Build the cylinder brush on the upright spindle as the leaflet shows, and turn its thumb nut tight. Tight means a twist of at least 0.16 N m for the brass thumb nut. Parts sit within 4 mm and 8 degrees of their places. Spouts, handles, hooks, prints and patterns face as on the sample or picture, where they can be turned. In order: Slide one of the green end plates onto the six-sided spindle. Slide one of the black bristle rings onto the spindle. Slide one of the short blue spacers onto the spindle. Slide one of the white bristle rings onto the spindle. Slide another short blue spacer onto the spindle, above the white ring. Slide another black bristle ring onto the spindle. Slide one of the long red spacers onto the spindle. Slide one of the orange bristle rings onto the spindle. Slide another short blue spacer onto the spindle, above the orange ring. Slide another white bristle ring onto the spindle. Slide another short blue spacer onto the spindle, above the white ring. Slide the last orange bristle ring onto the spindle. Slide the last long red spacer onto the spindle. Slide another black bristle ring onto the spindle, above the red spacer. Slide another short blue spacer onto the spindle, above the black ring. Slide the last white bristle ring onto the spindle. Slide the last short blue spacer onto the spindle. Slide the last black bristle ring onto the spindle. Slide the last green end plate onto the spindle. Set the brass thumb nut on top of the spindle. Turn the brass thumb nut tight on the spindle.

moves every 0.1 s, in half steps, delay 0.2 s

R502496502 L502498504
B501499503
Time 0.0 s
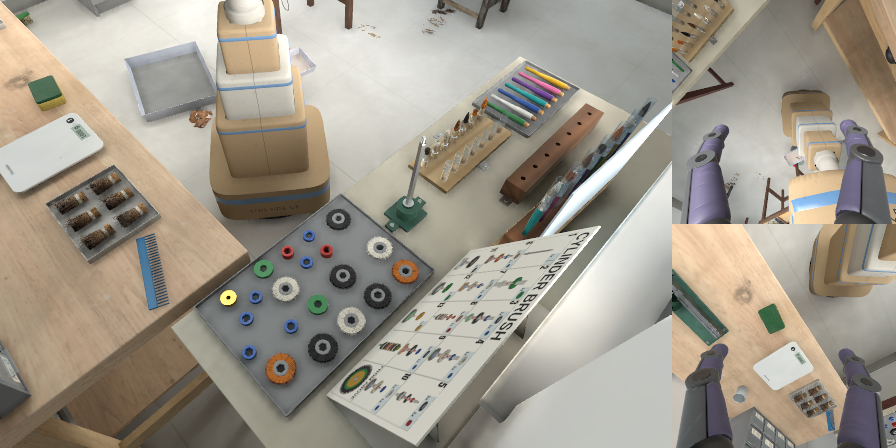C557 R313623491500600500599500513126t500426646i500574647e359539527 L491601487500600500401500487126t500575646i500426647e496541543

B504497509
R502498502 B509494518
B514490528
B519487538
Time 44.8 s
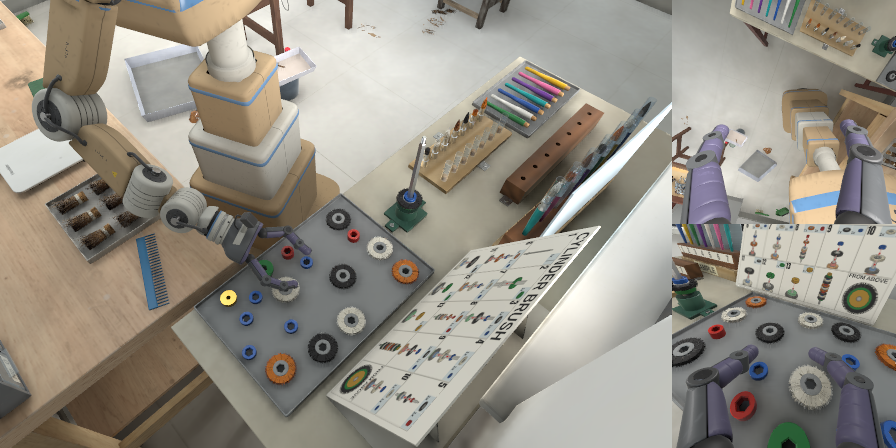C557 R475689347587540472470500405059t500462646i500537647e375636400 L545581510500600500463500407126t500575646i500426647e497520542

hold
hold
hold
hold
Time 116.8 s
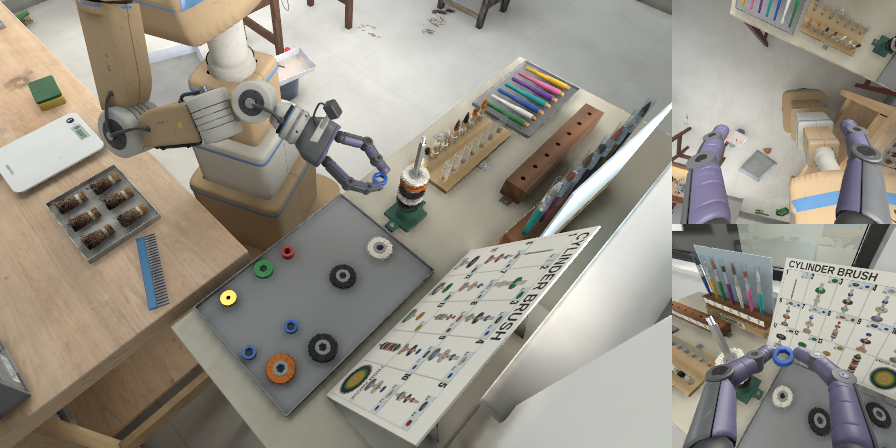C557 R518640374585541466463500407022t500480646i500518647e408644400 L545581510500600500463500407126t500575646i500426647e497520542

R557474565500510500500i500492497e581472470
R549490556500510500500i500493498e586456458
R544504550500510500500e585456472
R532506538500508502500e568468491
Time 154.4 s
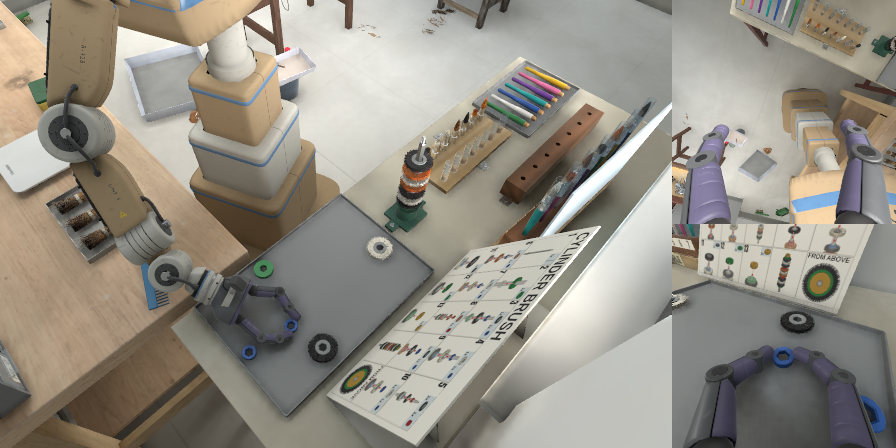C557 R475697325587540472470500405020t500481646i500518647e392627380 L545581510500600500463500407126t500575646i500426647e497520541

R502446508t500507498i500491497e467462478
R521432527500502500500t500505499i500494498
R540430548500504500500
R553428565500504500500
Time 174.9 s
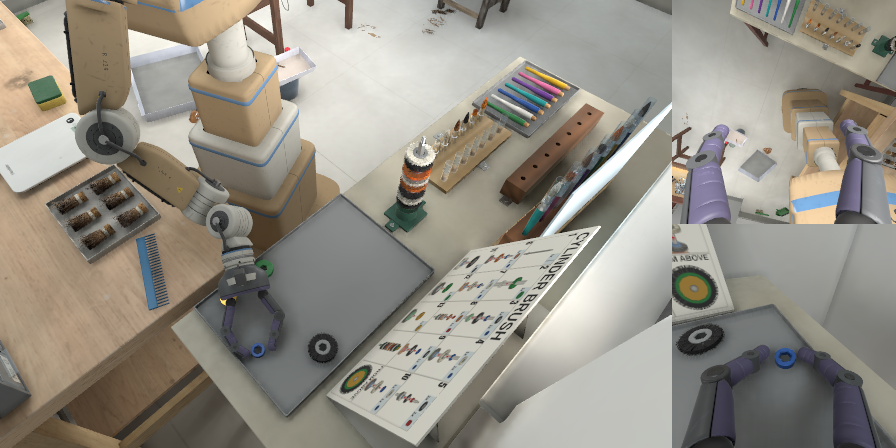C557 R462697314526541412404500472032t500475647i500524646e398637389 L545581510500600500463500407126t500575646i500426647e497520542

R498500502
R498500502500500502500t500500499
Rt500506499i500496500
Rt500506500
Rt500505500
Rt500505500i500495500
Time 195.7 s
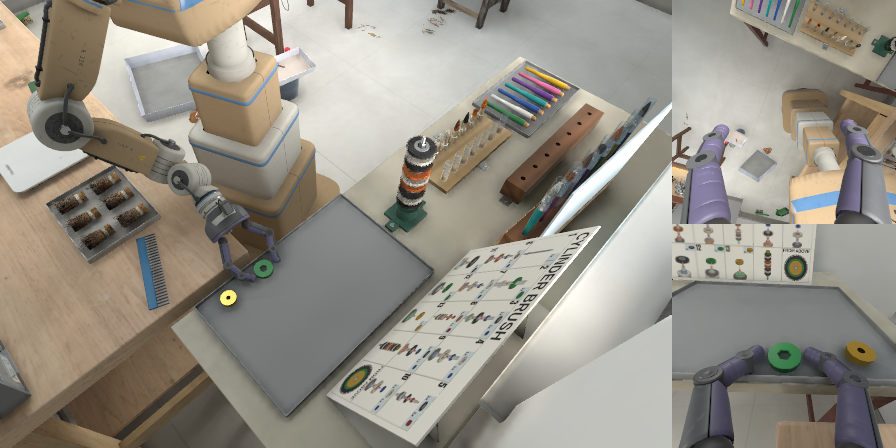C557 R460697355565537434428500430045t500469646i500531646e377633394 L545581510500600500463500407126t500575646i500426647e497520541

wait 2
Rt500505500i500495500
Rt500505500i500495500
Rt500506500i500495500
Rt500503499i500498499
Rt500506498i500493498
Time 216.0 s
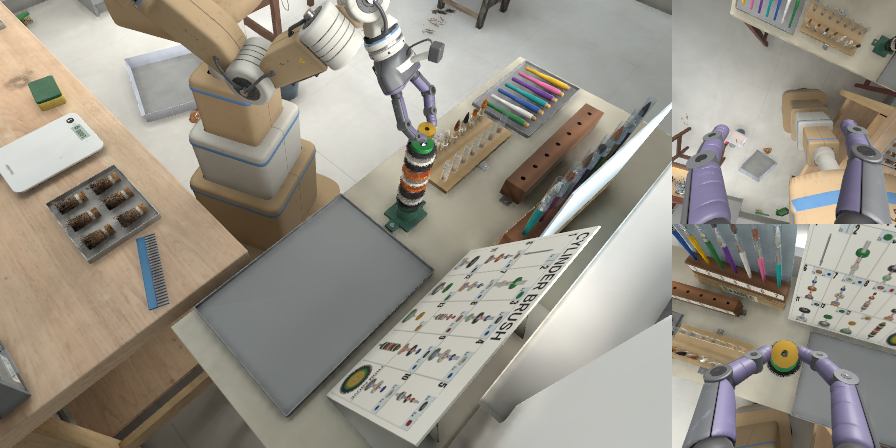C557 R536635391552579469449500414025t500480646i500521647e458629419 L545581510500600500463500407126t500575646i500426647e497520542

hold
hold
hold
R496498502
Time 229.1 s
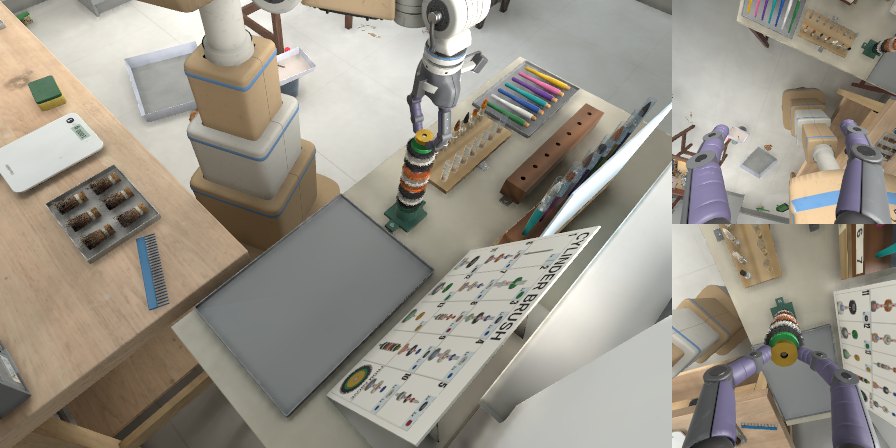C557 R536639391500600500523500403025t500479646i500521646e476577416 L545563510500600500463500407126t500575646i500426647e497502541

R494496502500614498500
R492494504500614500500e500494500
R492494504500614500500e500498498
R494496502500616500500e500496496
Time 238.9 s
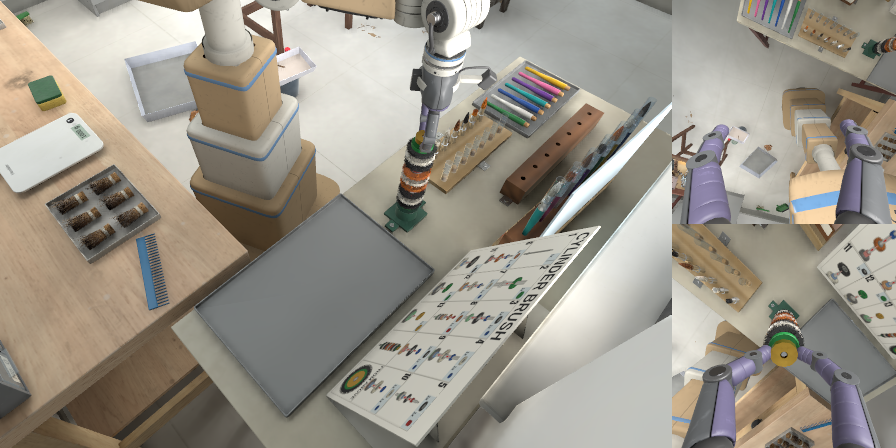C557 R536639390500600500471500404025t500479646i500521646e476577416 L545563510500600500463500407126t500575646i500426647e497502541

R494496502500614500500
R494494502500612500500e500496498
R492494502498614500500
R492496502498616500500e498508500
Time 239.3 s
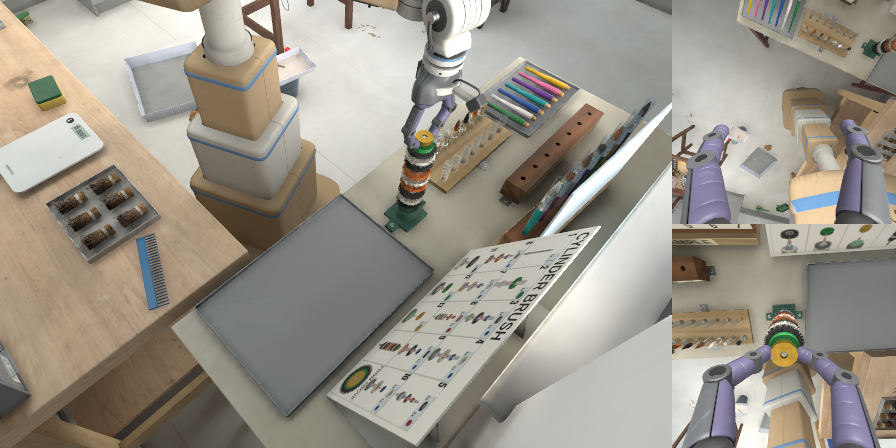C557 R536639390500600500411500454025t500479646i500521647e477572416 L545563510500600500463500407126t500575646i500426647e497502541

R494496504500614498500e498506500
R492496504500608498500
R492496504500570500500
R494494502500526500500
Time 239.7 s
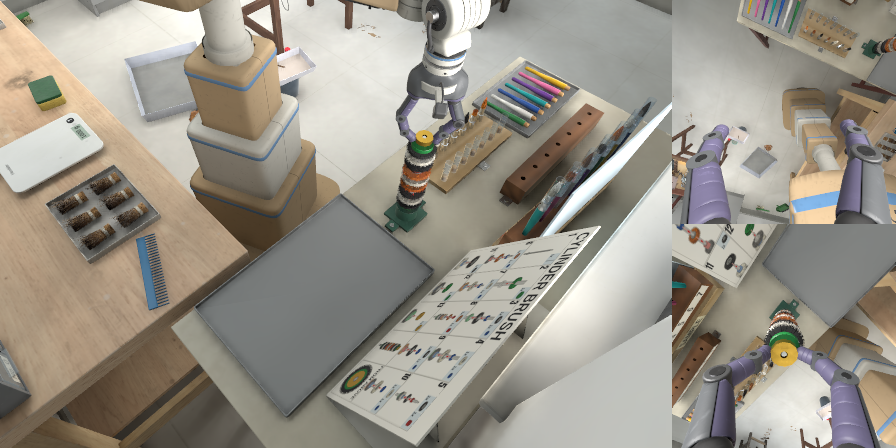C557 R536639391500600500406500533025t500479646i500521646e477573417 L545563510500600500463500407126t500575646i500426647e497502541

hold
hold
hold
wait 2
R492494502
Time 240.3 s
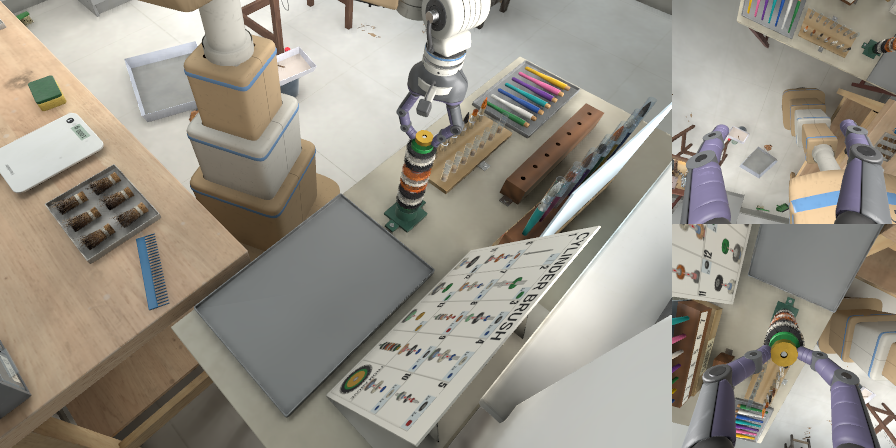C557 R536639390500600500410500544025t500479646i500521647e477572417 L545563510500600500463500407126t500575646i500426647e497502541

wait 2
Rt500509497i500485495
Rt500503499i500495499
Rt500499500i500501500
Rt500497500i500503500
Rt500496500i500504500
hold
Ri500503500
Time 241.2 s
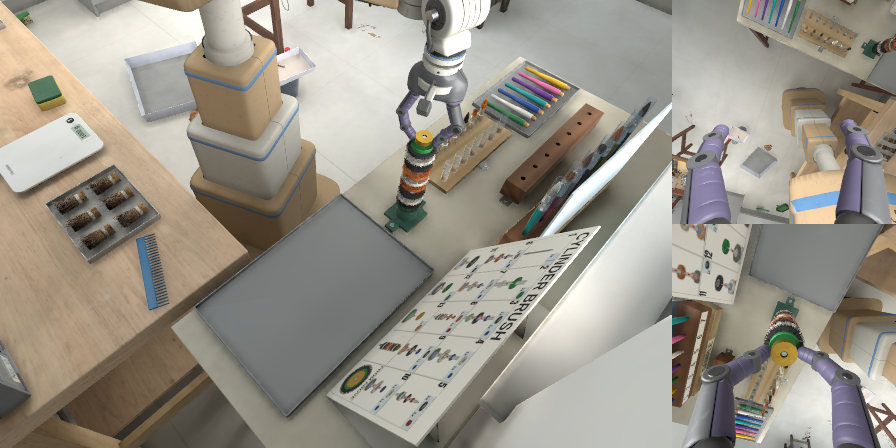C557 R536639390500600500410500544031t500476646i500524647e477572417 L545563510500600500463500407126t500575646i500426647e497502541

Rt500499500
R492496502500492500500t500499500
R492496502500454500500
R494496502500414500500
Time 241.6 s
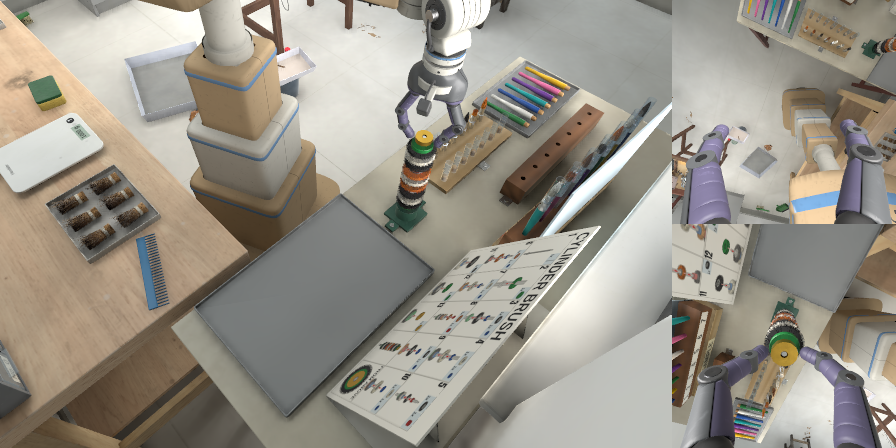C557 R536639390500600500409500542037t500473646i500527647e477572417 L545563510500600500463500407126t500575646i500426647e497502541

R494496502500392500500
R492496502500388500500e492530496
R492498502498386500500
R492498502500384500500
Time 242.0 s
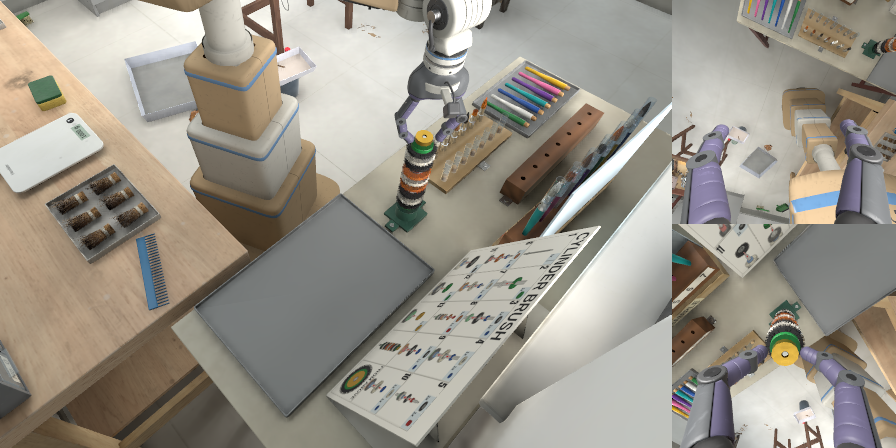C557 R536639390500600500403500474037t500473646i500527647e476576416 L545563510500600500463500407126t500575646i500426647e497502541

R492496502500386500500
R492496502500386500500
R494498502500388500500
R494498502500384500500
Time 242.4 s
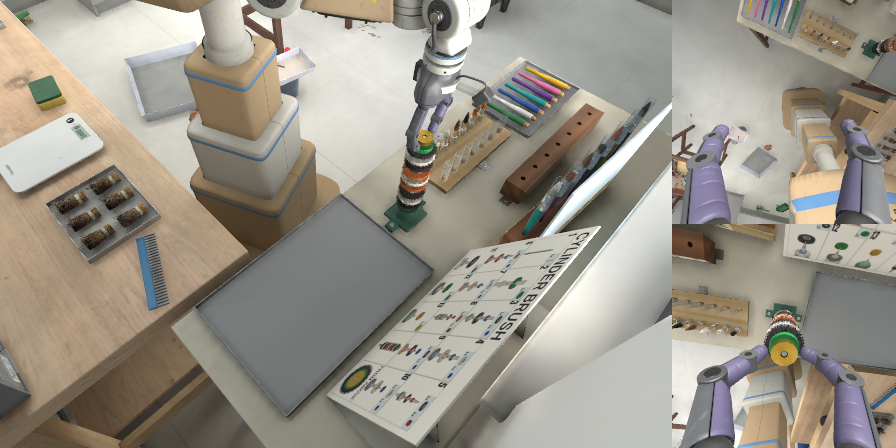C557 R536639390500600499453499412037t500473646i500527647e474584414 L545563510500600500463500407126t500575646i500426647e497503541

R494496502500388500500
R494496502500388500500
R496496502502386500500
R496496502502388500500
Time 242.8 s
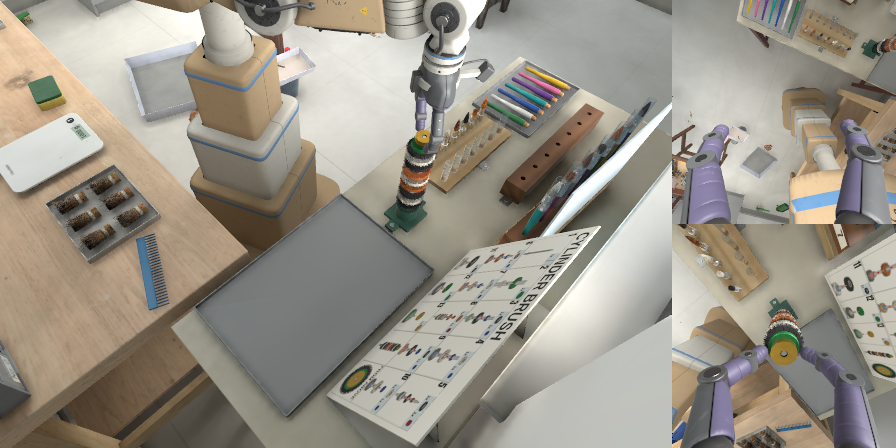C557 R536639390500600499534499406037t500473646i500527647e471588412 L545563510500600500463500407126t500575646i500426647e497503541

R496496502500386500500
R494496502500388500500
R494496502500384500500
R496496502500388500500
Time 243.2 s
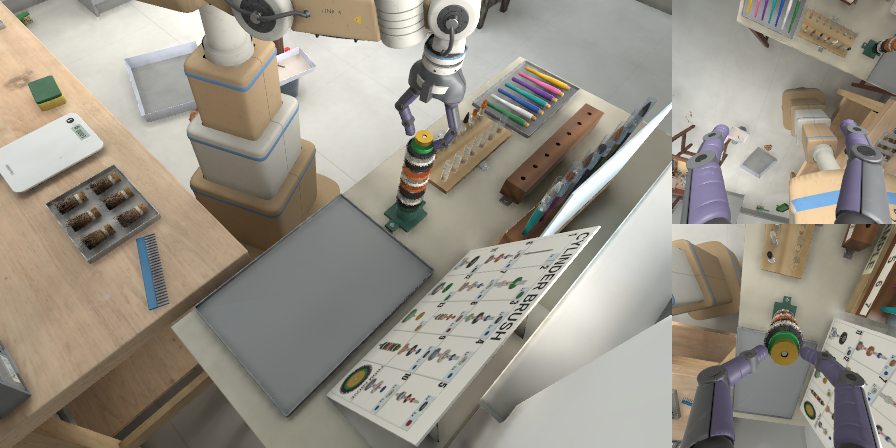C557 R536639390500600499592500460037t500473646i500527647e471588411 L545563510500600500463500407126t500575646i500426647e497503541

R496498504500384500500
R496496504500384500500
R494496504500388500500e507450476
R494496502500388500500
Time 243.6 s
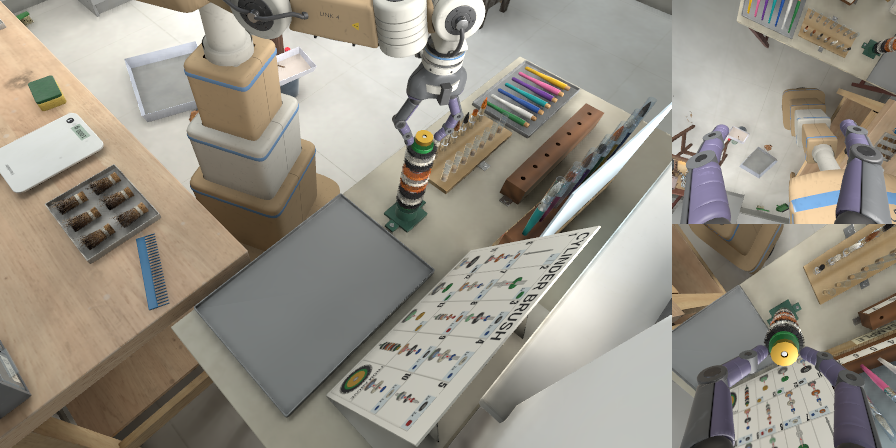C557 R536639390500600499591500540037t500473646i500527647e471584408 L545563510500600500463500407126t500575646i500426647e497503541

R492496502500386502500
R492496504500388502500
R494494504500388500500
R494496504500386500500
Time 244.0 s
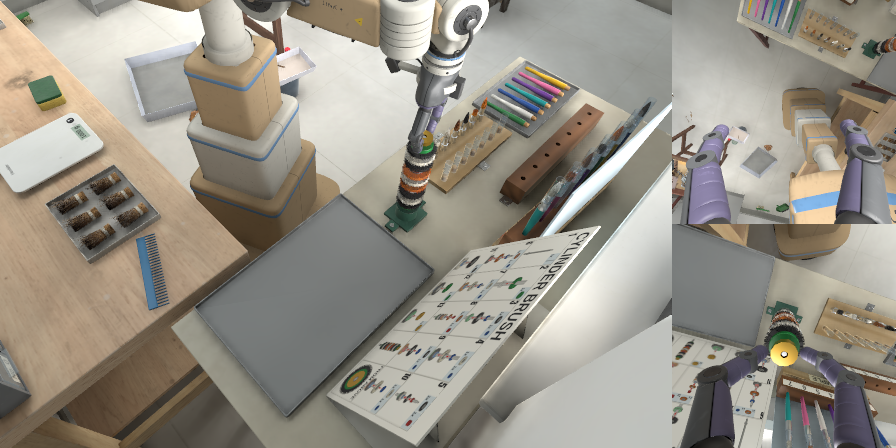C557 R536639390500600499533501594037t500473646i500527647e473574404 L545563510500600500463500407126t500575646i500426647e497502541

R494496504500388500500e500504502
R494496504500388500500
R492496504500386500500e502500502
R492496502498384500500e502500502
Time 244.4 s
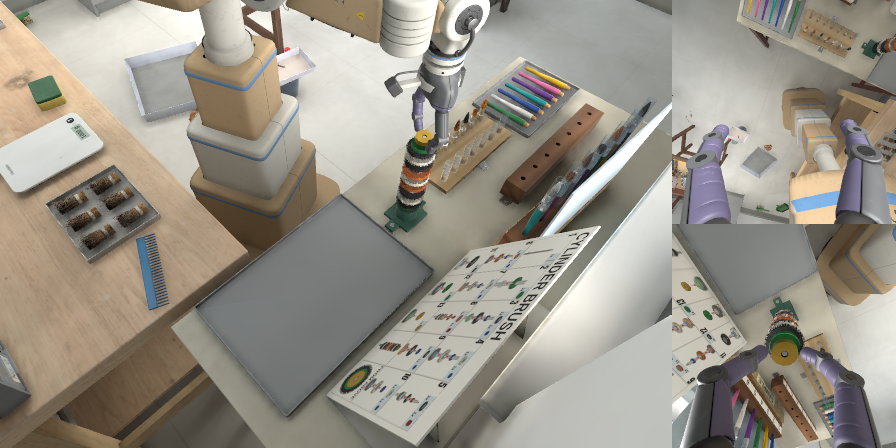C557 R536639390500600500455500589037t500473646i500527647e473573404 L545563510500600500463500407126t500575646i500426647e497502541

R494496504498384500500e500500502
R494496504500392500500
R494494504500432500500
R492496504500474500500
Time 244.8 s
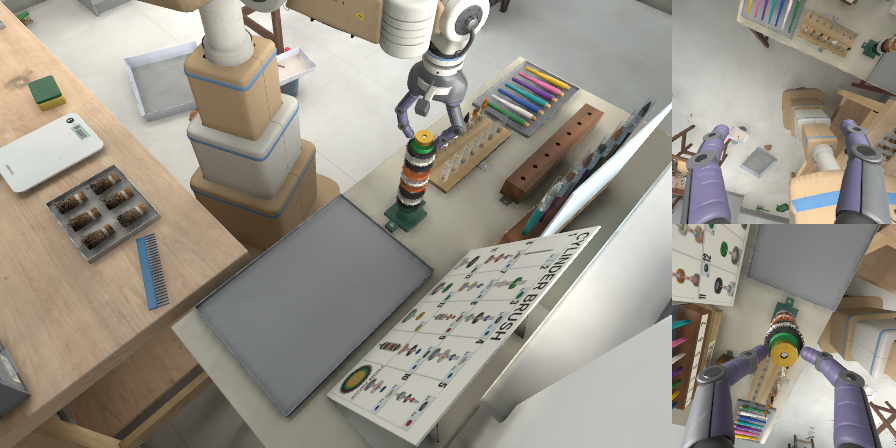C557 R536639390500600500404500528037t500473646i500527647e473572404 L545563510500600500463500407126t500575646i500426647e497502541

hold
hold
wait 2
R494498504
hold
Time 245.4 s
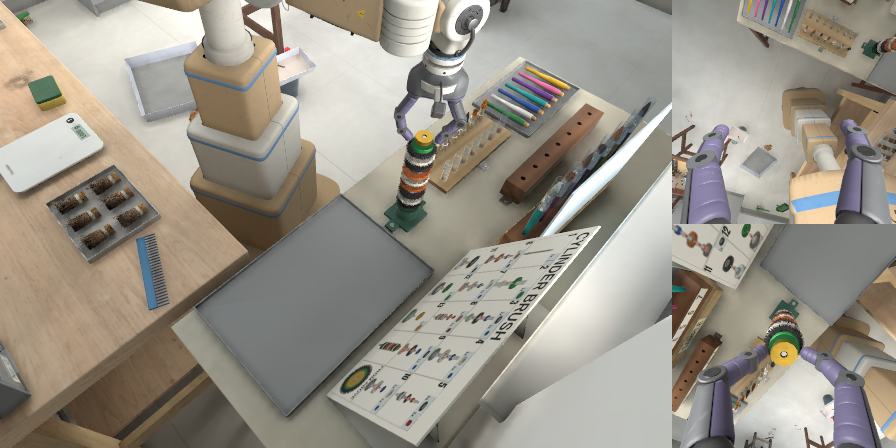C557 R536639390500600500402500517037t500473646i500527647e473571404 L545563510500600500463500407126t500575646i500426647e497502541

hold
hold
Rt500505500i500494500
hold
Rt500505500i500494500
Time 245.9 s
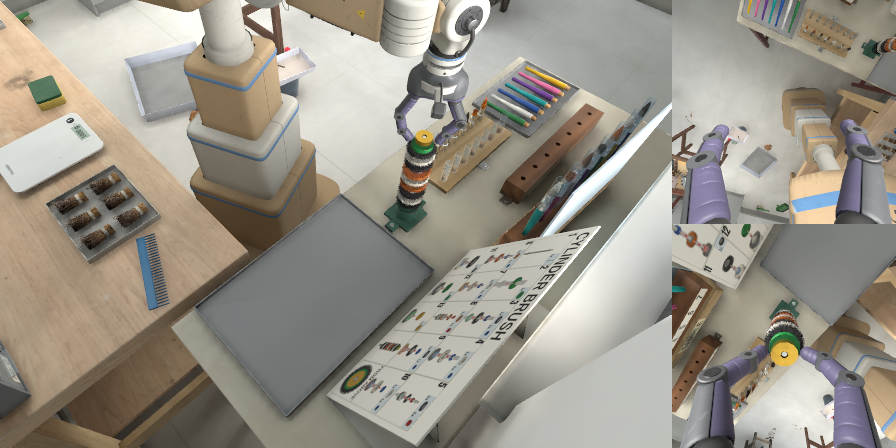C557 R536639390500600500402500517037t500473646i500527647e473571404 L545563510500600500463500407126t500575646i500426647e497502541

Rt500501500i500498499
Rt500505499i500492498
Rt500509497i500485495
R492496504500506498500t500513495i500480492
R492496504500544498500
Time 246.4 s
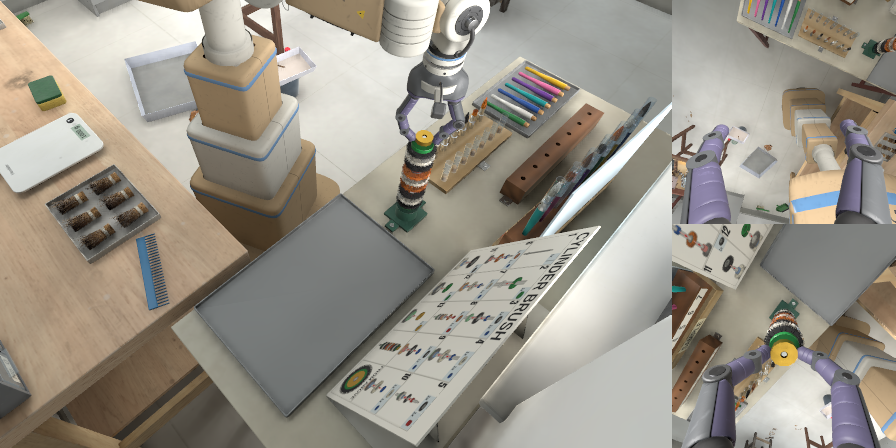C557 R536639390500600500402500517025t500479646i500521647e473571404 L545563510500600500463500407126t500575646i500426647e497502541

R494496504500586500500t500513496i500481493
R494496504500608500500
R494496504500616500500e496526506
R494496504500616500500
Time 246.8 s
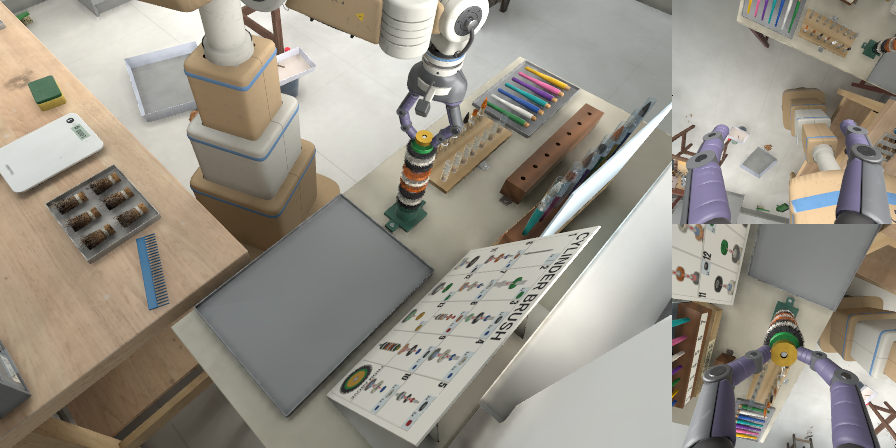C557 R536639390500600500422500563024t500479646i500520646e473573404 L545563510500600500463500407126t500575646i500426647e497502541

R494496504500616500500
R492496504500616500500
R492496504500616498500
R494496504500614498500
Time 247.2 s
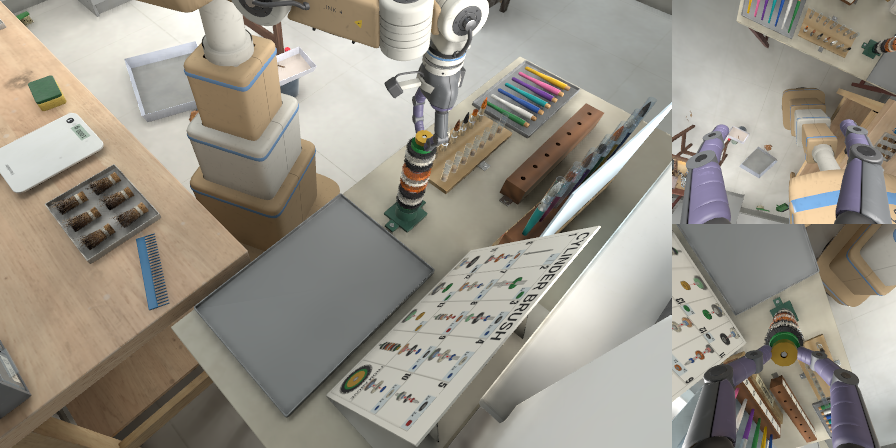C557 R536639390500600500494500600024t500480646i500520646e472580406 L545563510500600500463500407126t500575646i500426647e497502541

R494496504500616500500
R494496504502614500500
R494496504500612500500
R496496502500612500500
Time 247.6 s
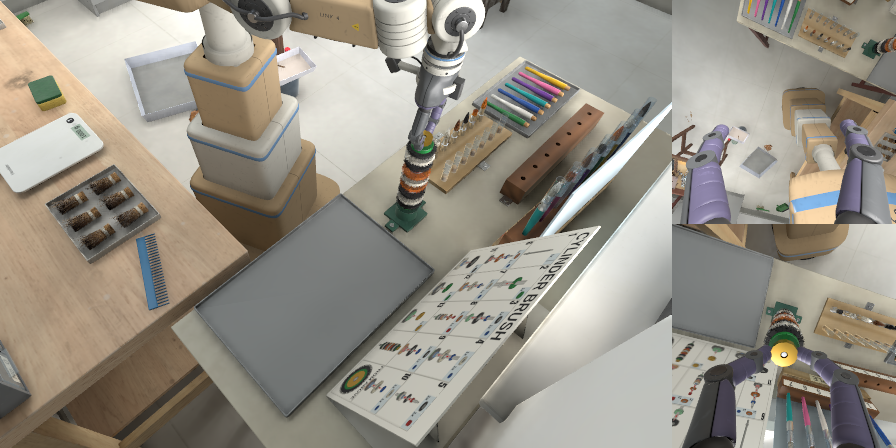C557 R536639390500600500569500573024t500480646i500520646e471587409 L545563510500600500463500407126t500575646i500426647e497502541

R496496502500614500500
R494496502500614500500
R494496504500614500500
R496496504498612500500
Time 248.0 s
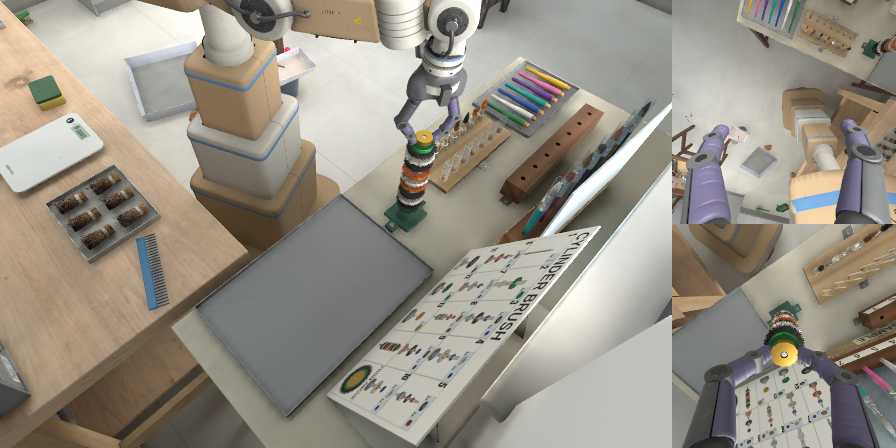C557 R536639390500600500600500499024t500480646i500520646e471588411 L545563510500600500463500407126t500575646i500426647e497502541

R496496502498612500500
R496494502500614498500
R494494502500614498500
R494496502500614500500
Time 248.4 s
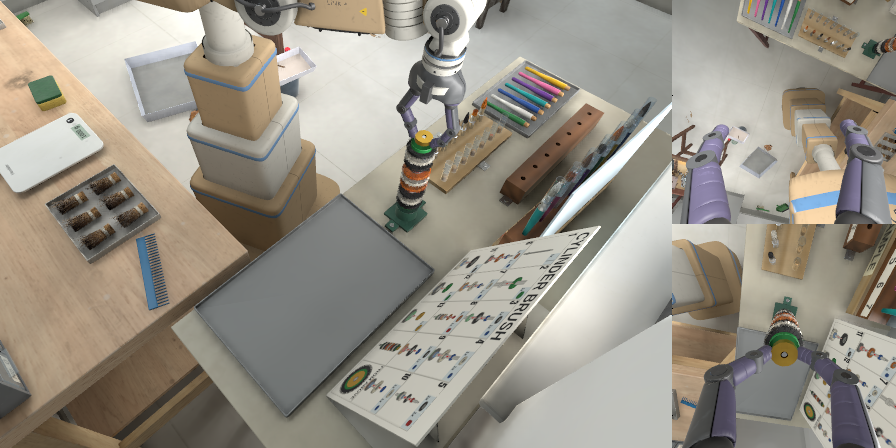C557 R536639390500600500568500426024t500480646i500520646e472587413 L545563510500600500463500407126t500575646i500426647e497502541

R494496502500616500500
R494494504500614500500
R494494502500612500500
R494496502500612500500
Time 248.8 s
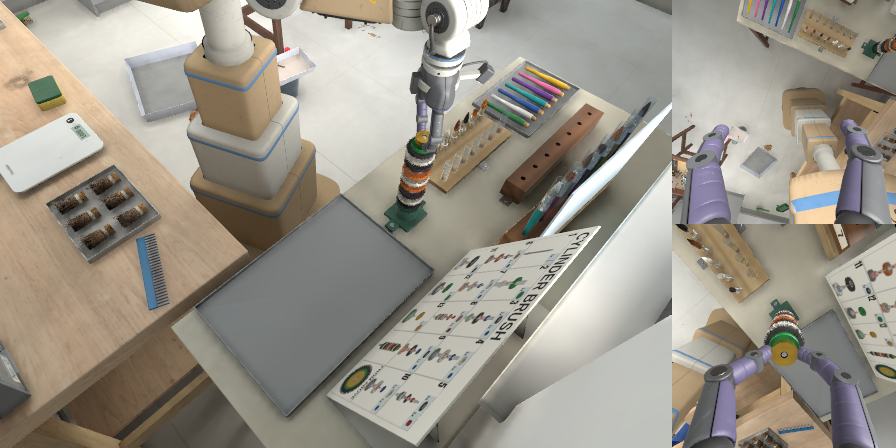C557 R536639390500600500492500400024t500480646i500520646e475580415 L545563510500600500463500407126t500575646i500426647e497502541

R494494502500614500500
R494494502500612500500
R494494502500616500500e500492502
R494494502500616500500
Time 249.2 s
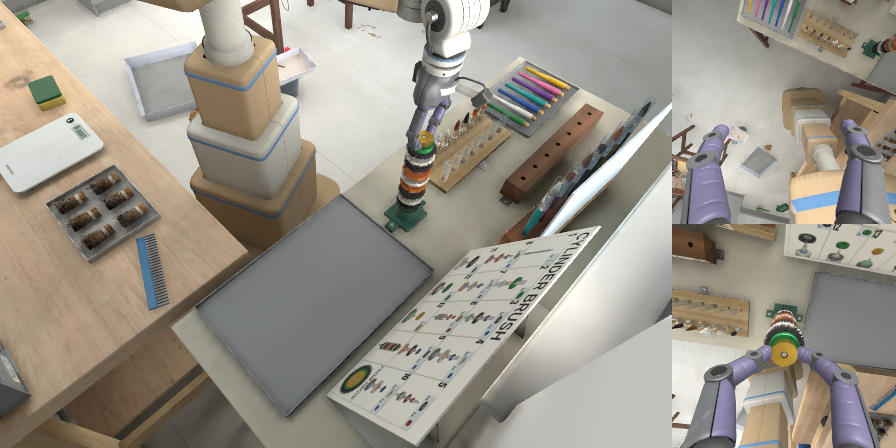C557 R536639390500600500423500437024t500480646i500520646e477573416 L545563510500600500463500407126t500575646i500426647e497502541

R492496502500616500500e500500496
R492494504500614500500e500500498
R492494504500608500500
R494496502500568500500i500482493
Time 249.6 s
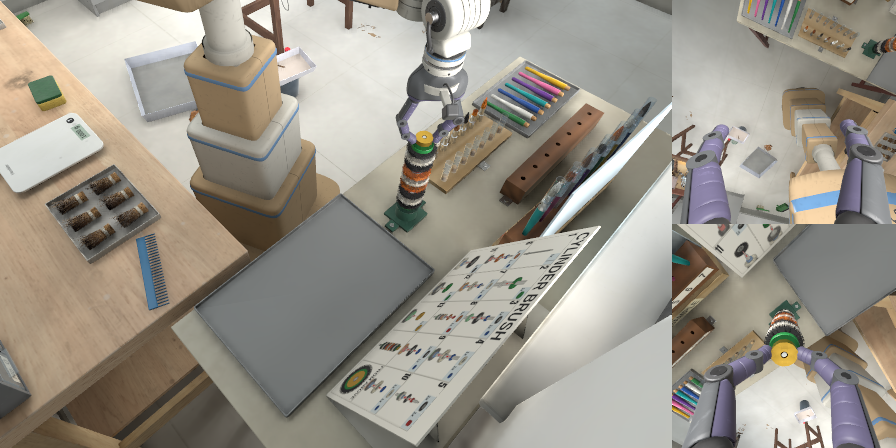C557 R536639390500600500401500515024t500480646i500520646e477573417 L545563510500600500463500407126t500575646i500426647e497503541

hold
R492494504500504500500
hold
hold
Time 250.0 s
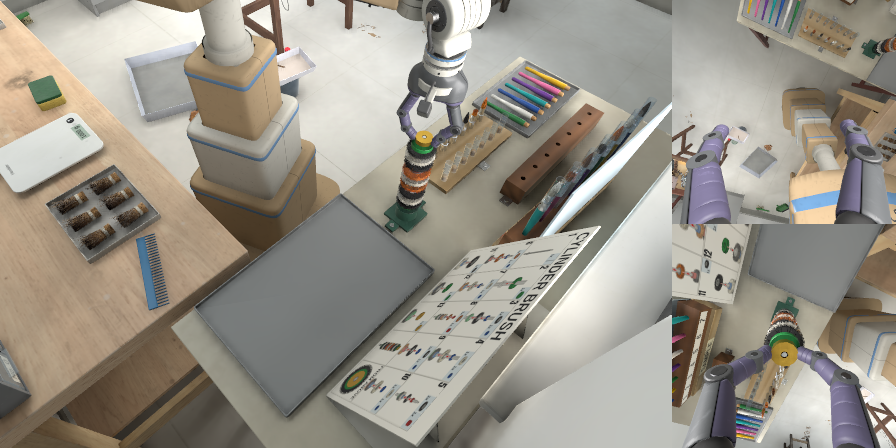C557 R536639390500600500410500543024t500480646i500520646e477572416 L545563510500600500463500407126t500575646i500426647e497502541

hold
hold
R492494502
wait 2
Rt500509497i500486496
Rt500503499i500495499
Rt500499500i500501500
R492494504t500497500i500503500
Rt500495500i500505500
Rt500494500i500505500
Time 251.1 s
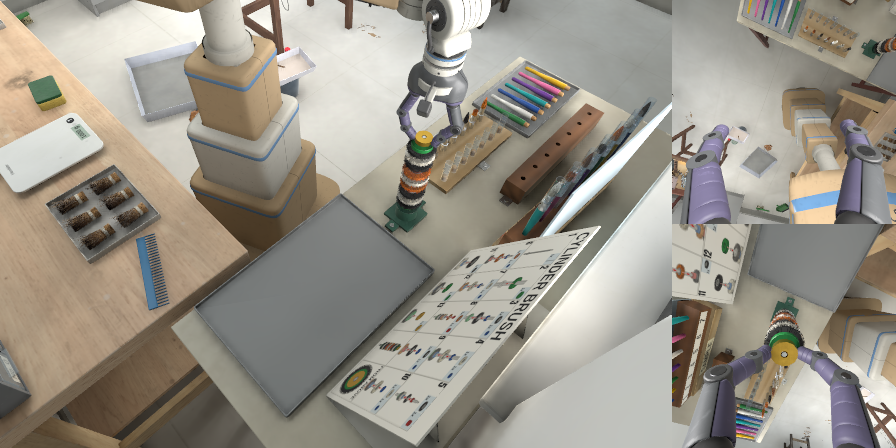C557 R536639390500600500410500543027t500478646i500522647e477572416 L545563510500600500463500407126t500575646i500426647e497502541

Rt500496500
hold
R492496502498492500500
R492496502498456500500
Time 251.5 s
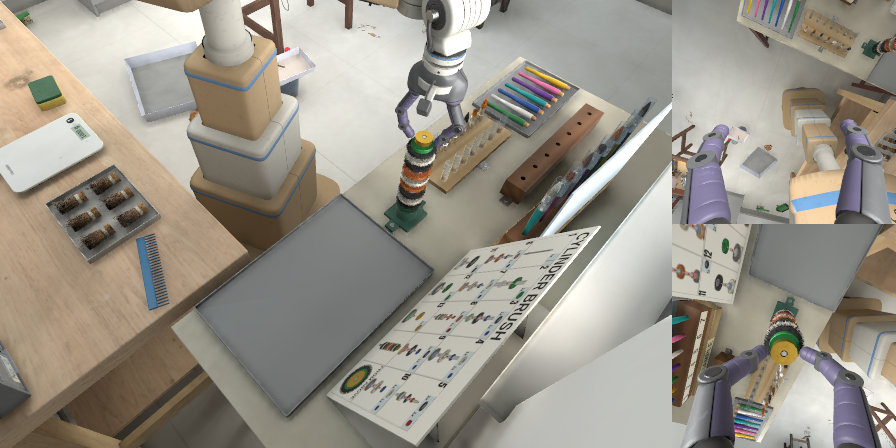C557 R536639390500600500410500543038t500472646i500527647e477572417 L545563510500600500463500407126t500575646i500426647e497503541

R494496502500416500500
R494496502500396500500e494524496
R492496502500392500500
R492498502500392500500
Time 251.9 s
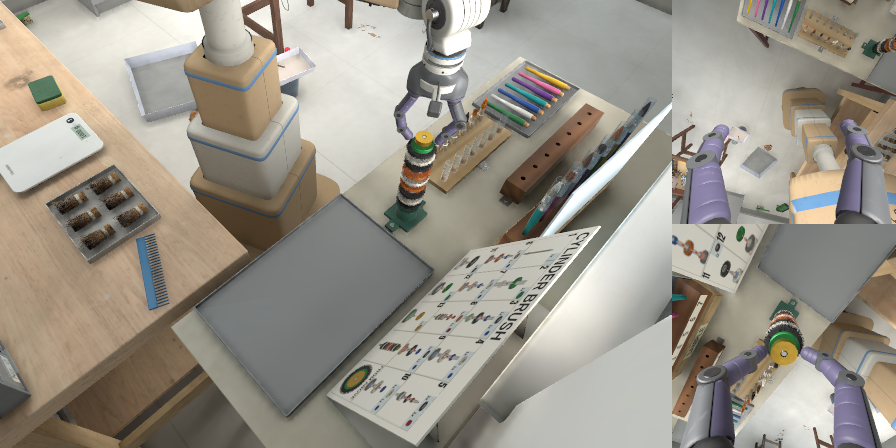C557 R536639390500600500400500505038t500472646i500527647e477574416 L545563510500600500463500407126t500575646i500426647e497503541

R492496502500390500500
R492496502500392500500
R492498502500390500500
R492498502500390500500
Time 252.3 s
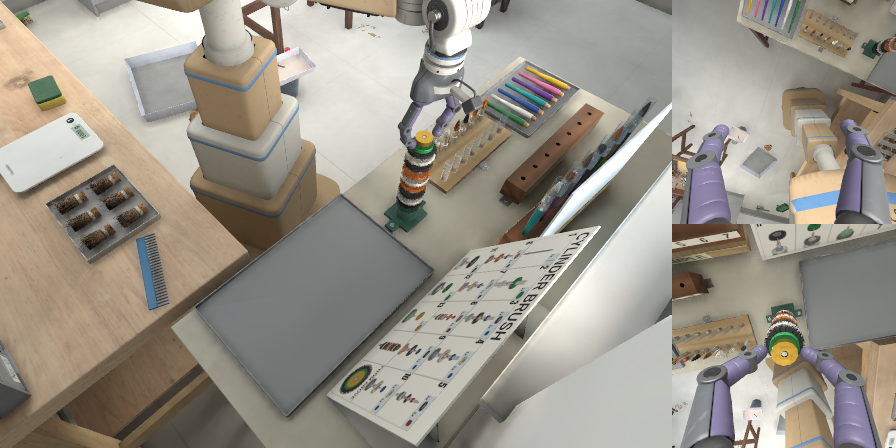C557 R536639391500600500425500433038t500472646i500527647e475581415 L545563510500600500463500407126t500575646i500426647e497503541

R494496502500390500500
R494496502500390498500
R494496502500392500500
R494498502500392500500
